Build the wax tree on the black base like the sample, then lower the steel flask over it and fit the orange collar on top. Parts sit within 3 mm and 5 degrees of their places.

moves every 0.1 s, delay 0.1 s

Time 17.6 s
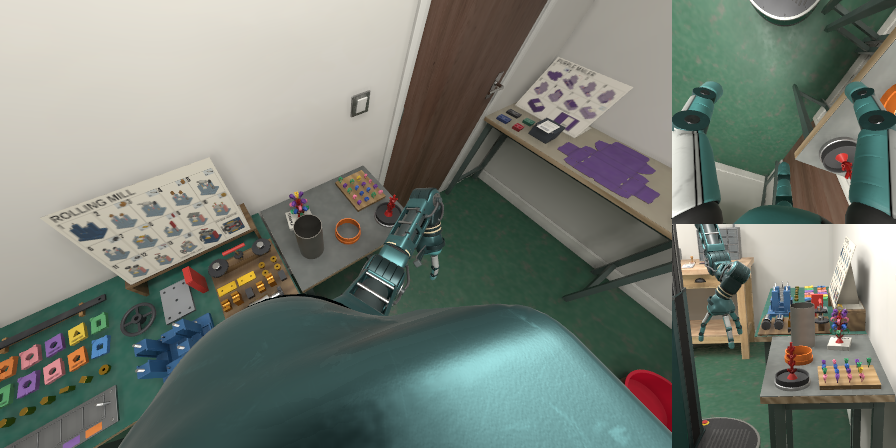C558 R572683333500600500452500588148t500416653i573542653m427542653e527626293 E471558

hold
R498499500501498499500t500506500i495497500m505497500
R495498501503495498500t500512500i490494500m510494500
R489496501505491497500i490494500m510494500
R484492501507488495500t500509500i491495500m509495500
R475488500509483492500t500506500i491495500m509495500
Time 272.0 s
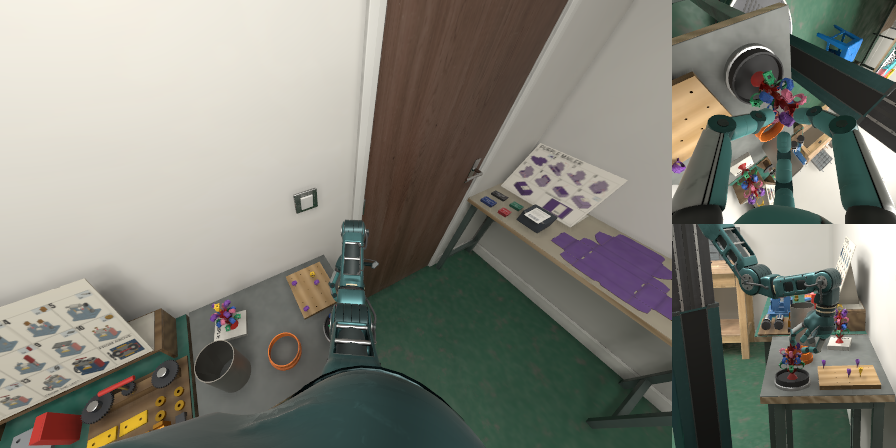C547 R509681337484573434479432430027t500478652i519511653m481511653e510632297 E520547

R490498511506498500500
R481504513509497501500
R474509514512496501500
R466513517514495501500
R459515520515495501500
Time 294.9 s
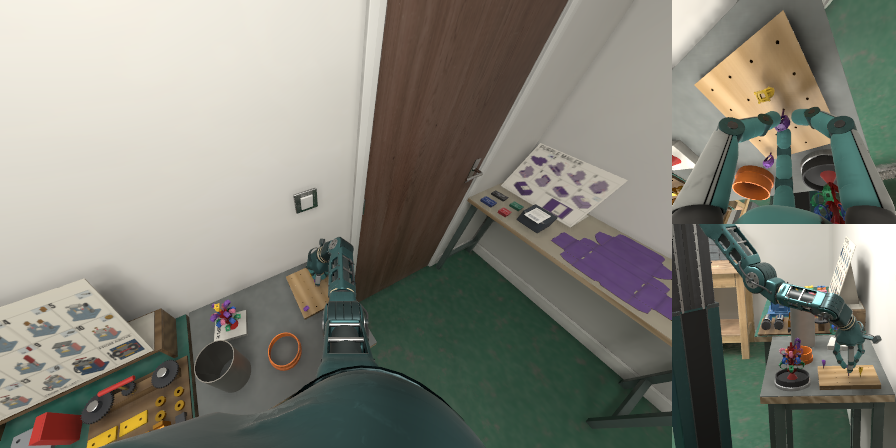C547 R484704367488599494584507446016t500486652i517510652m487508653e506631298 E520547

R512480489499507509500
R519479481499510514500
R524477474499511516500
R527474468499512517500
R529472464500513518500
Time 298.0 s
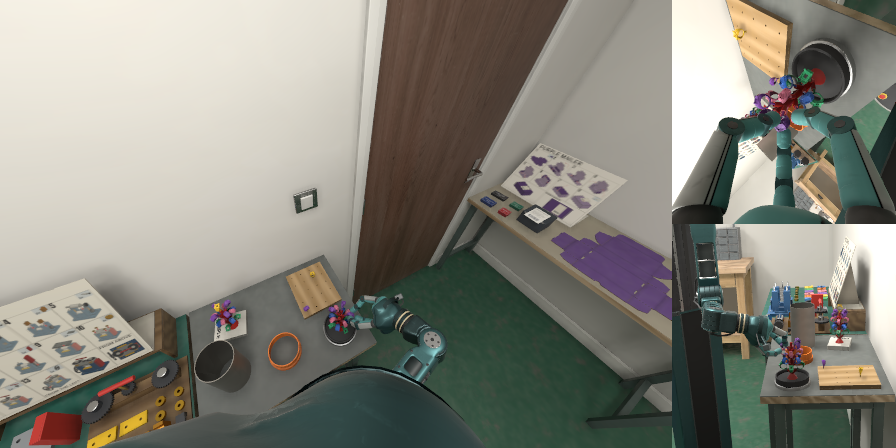C547 R517682322427564524507541409016t500486652i517510652m487508653e512651247 E520547

hold
R499502501
R497504501
R496504501
R497503501
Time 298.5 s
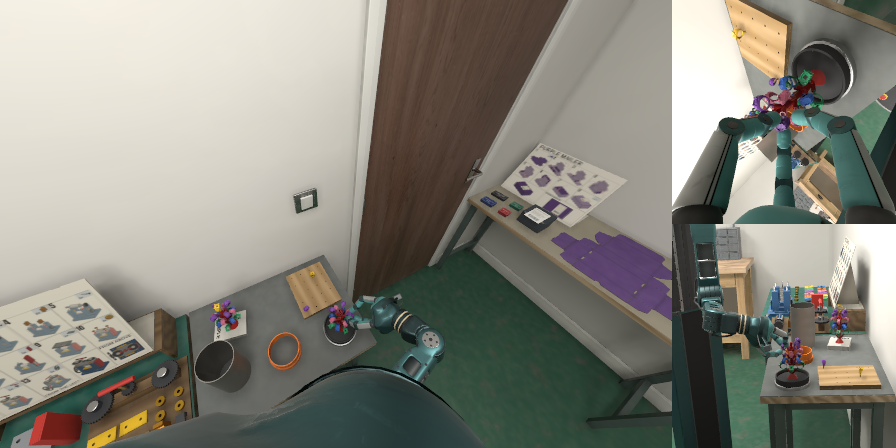C547 R516683322427564524507541409016t500486652i517510652m487508653e511651247 E520547

R498502501
hold
hold
Rt500499500m501500500
R499501500t500500501
Rt500499500i501501500m499500500
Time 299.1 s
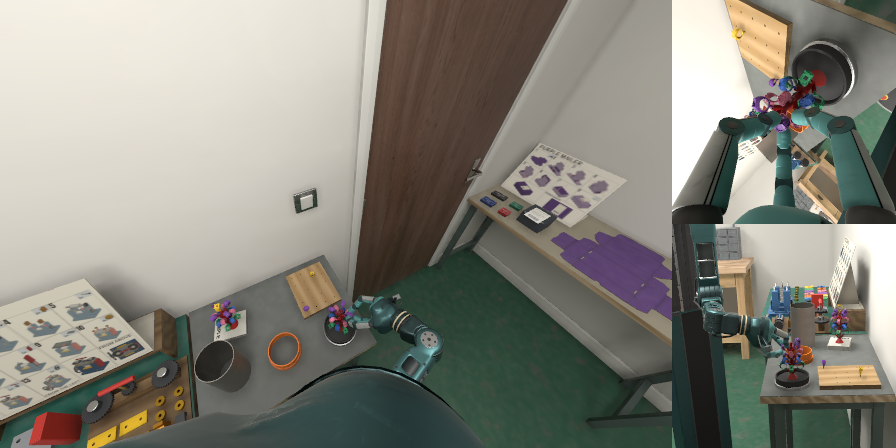C547 R516683322427564524507542409016t500486652i517510652m487508653e511651247 E520547

Rt500499500i502501500m499501500
Rt500498499i503502500m498501500
Rt500497500i503502500m497502500
Rt500496500m497502500
Rt500496500i501500500m496502499
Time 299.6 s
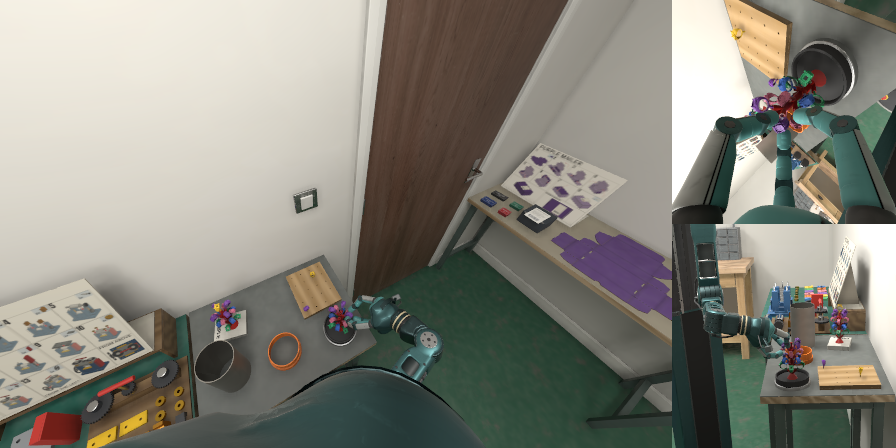C547 R516684322427564524507541409023t500483652i520511652m484509653e511651247 E520547

Rt500497500i499499500
Rt500498500m499501500
R501500500
R502499499
R503497499
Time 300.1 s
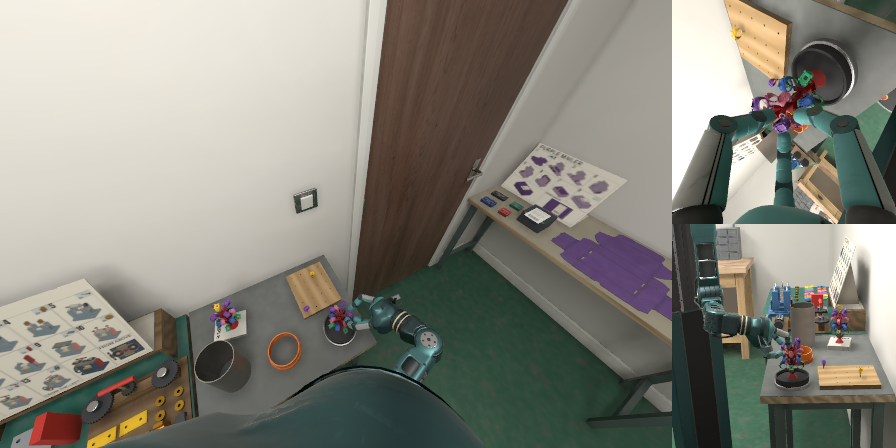C547 R516684322427564524507541409027t500479653i519511652m481511653e511651247 E520547

R505495498
R506494498
R506495499
R505496499
R505495499
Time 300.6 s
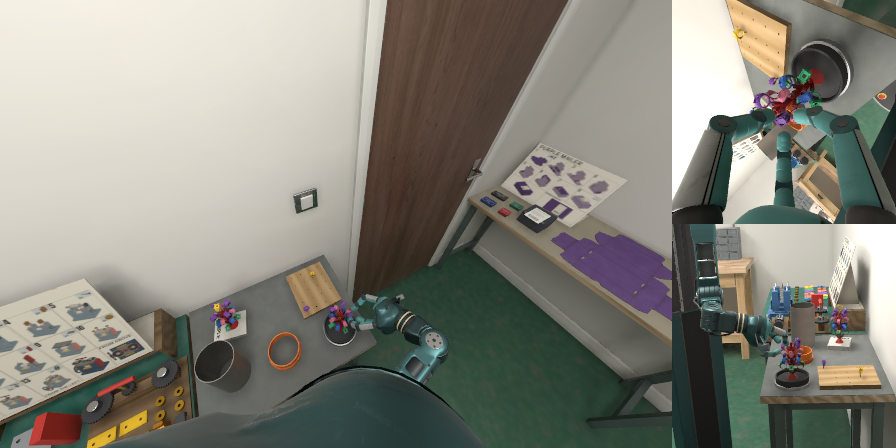C547 R518681321427564524506541409027t500479653i519511652m481511653e512651247 E520547

R502492501501497497500
R496488506502493492500
R485486512503488487500
R474484518504484483500
R464487521505482481500
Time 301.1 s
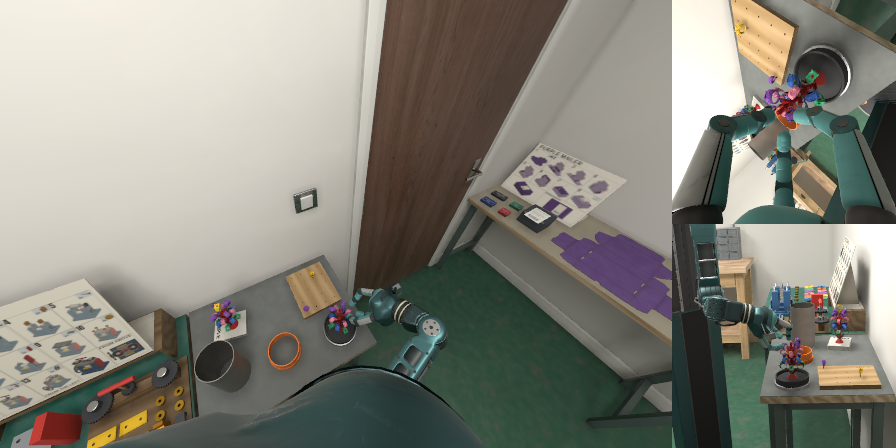C547 R515677324434573518523542412027t500479653i519511652m481511653e513651250 E520547

R456494522505482481500
R453506521503482483500
R454518521501481485500
R459529519499480487500
R463537518498480488500
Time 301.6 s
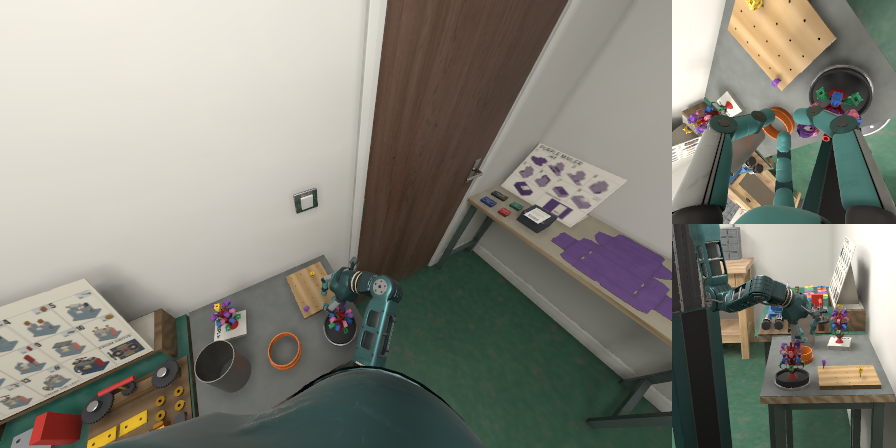C547 R494679335456590503562533429027t500479653i519511652m481511653e512650258 E520547

R467541517497480489500
R469541516496481488500
R475534511497484490500
R483524506499489493500
R491515502500494496500
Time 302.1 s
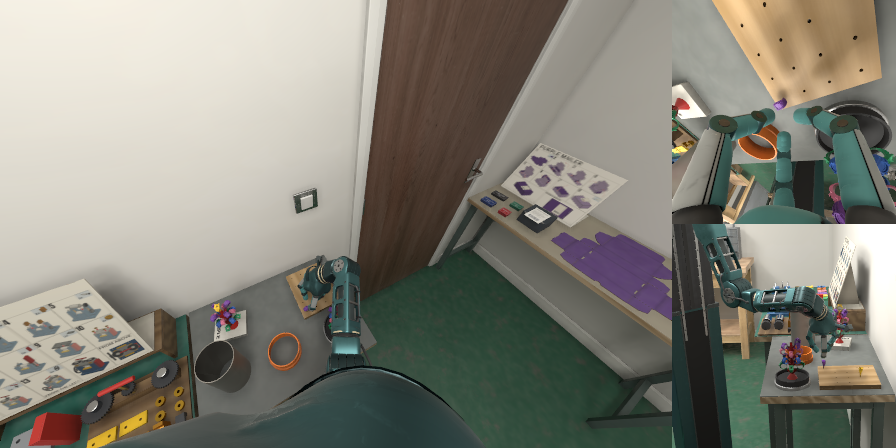C547 R479698341476596486586515452027t500479653i519511652m481511653e508645274 E520547

R496509499
R499505499
R500504499
hold
hold
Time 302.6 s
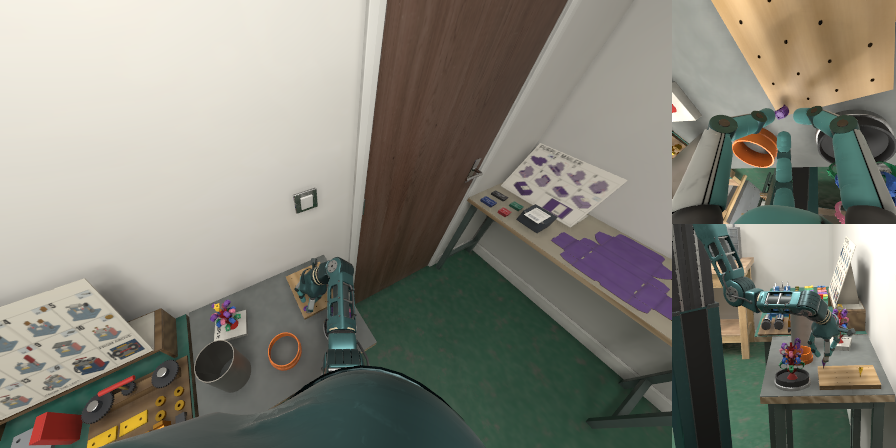C547 R477702341479597485588513455027t500479653i519511652m481511653e506645276 E520547

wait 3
R500500500
hold
hold
R499504501498499501500t500501500m502499499
R499509501496499501500t500505498i495497498m507496497
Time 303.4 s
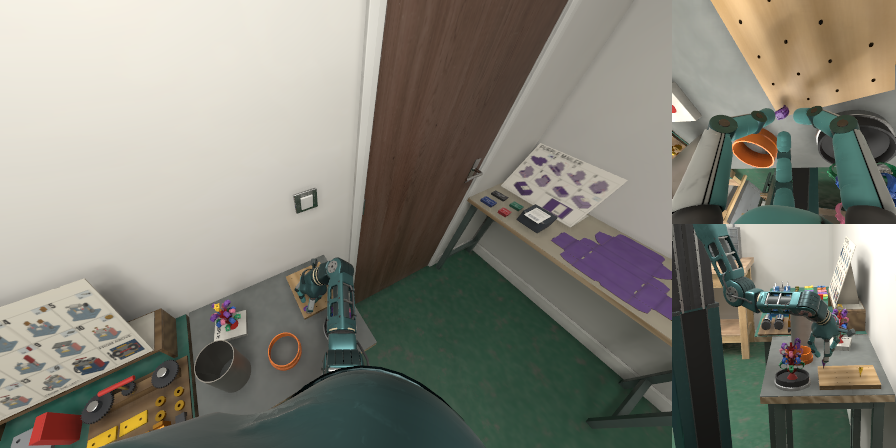C547 R477702341479597485588513455027t500479653i519511652m481511653e506645276 E520547

R499512500496499501500t500501500i499499501m502499500
R498513499t500502499i498499499m502499499
R497510498t500498501i501500501m498501501
R498507498
R499504499t500499501
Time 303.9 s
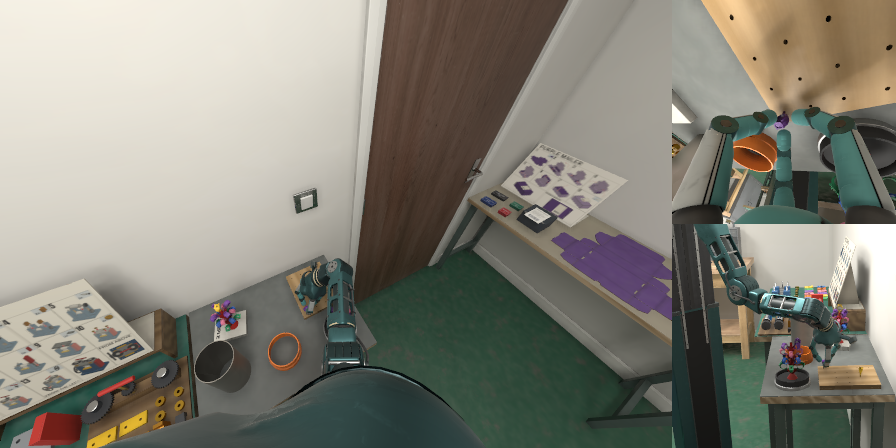C547 R476708341478595481589512455021t500481652i517510652m485509652e506643279 E520547

hold
R500500500
hold
Rt500504500m503499500
hold
Rt500504500
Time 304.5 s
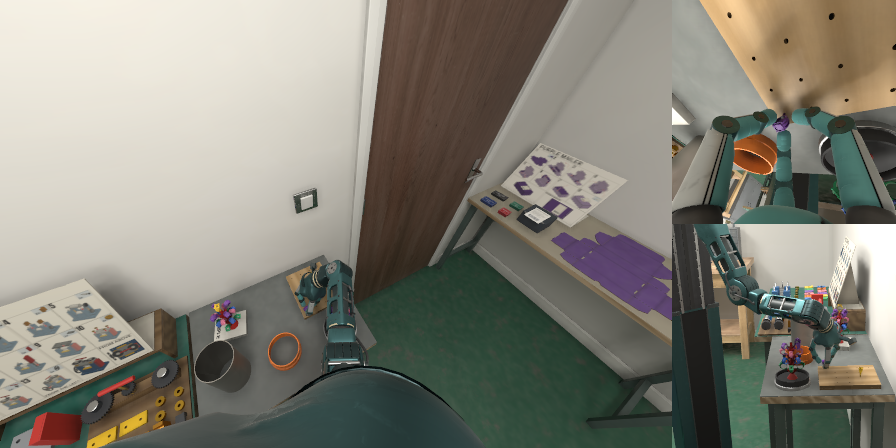C547 R476709341478596481589512455020t500483653i517510652m485509652e506643279 E520547

Rt500503500m503499500
hold
Rt500504499
Rt500504498m503498500
Rt500505498
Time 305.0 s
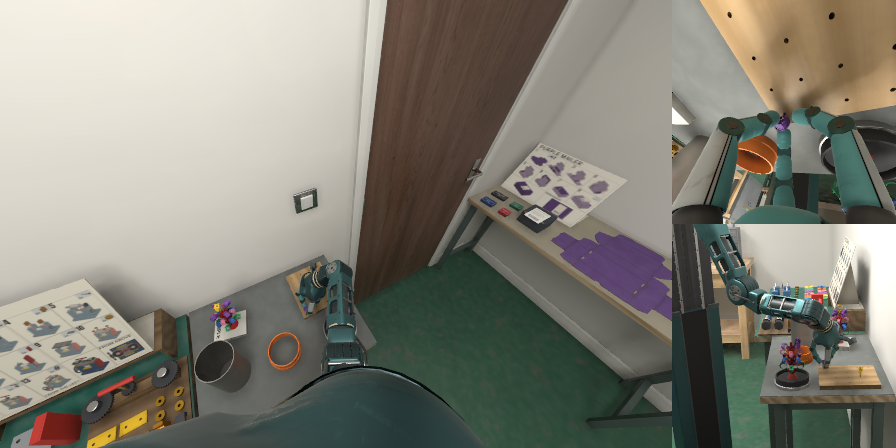C547 R476709341478596481589512455017t500485653i517510652m486508653e506643279 E520547

Rt500505498
Rm504497498
Rt500503499m506497497
hold
hold
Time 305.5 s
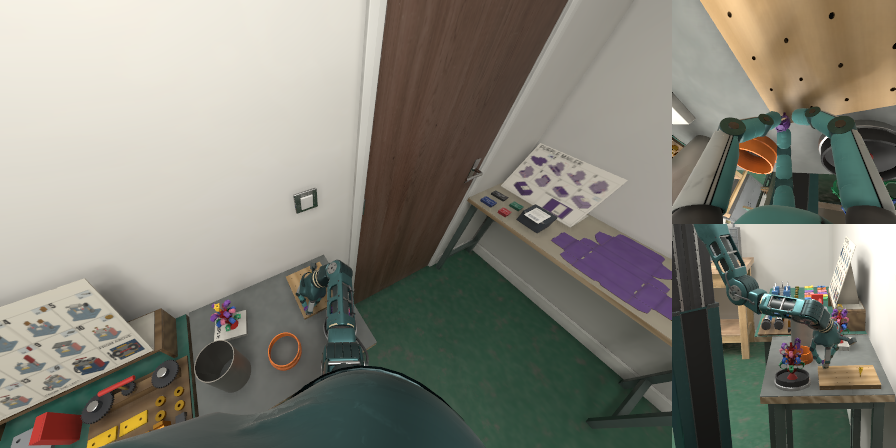C547 R476709341478596481589512455016t500487652i517510652m486508653e506643279 E520547

hold
R500500500501500501500
R500500499502500501500
hold
R500500499502500500500
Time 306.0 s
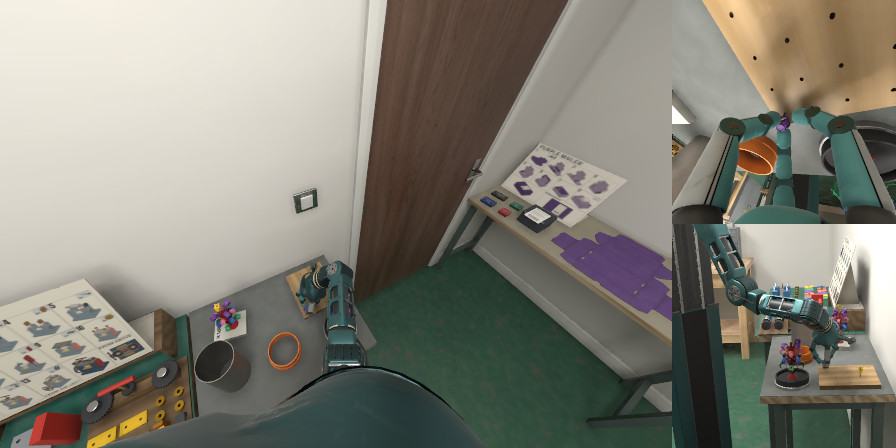C547 R476709341477596482589513455016t500487653i517510652m486508653e506644278 E520547

hold
R500499499
R501497500
R501495500
R500492500
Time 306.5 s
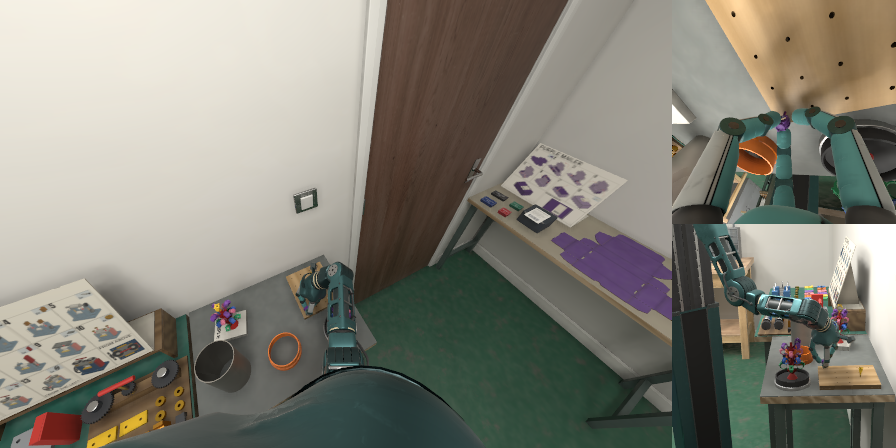C547 R476708340477596484589514456016t500487653i517510652m486508653e506644277 E520547

R500486500
R501481499501499500500
R504478494506495498500
R508477486512490495500
R513475477518486491500
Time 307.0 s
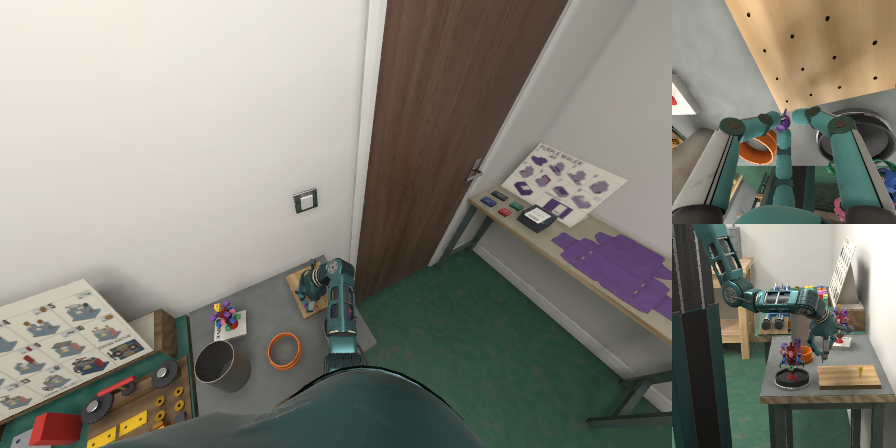C547 R477699339479597488591515460016t500487653i517510652m486508653e506645274 E520547

R517472471521484489500
R521468465523482487500
R524467463523481486500
R527470465520482485500
R528474469517483485500
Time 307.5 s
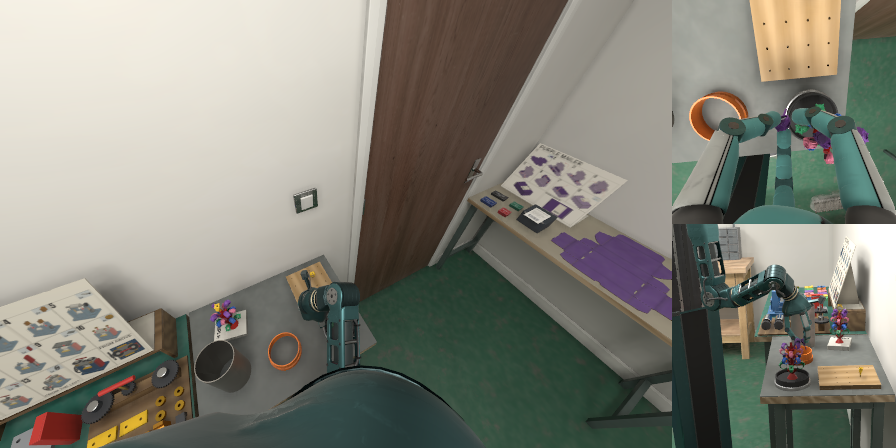C547 R488684324498597523600503493016t500487653i517510652m486508653e507651250 E520547

R527480475513485486500
R524486480510488487500
R519492486507491489500
R514496491504493491500
R509500497502496494500
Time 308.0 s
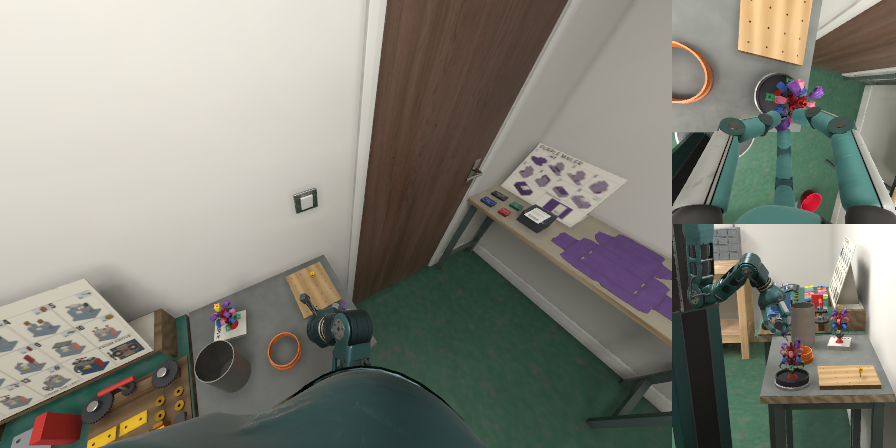C547 R500676314511589543597481514016t500487653i517510652m486508653e506651233 E520547

R505503502
hold
R500502502
hold
hold
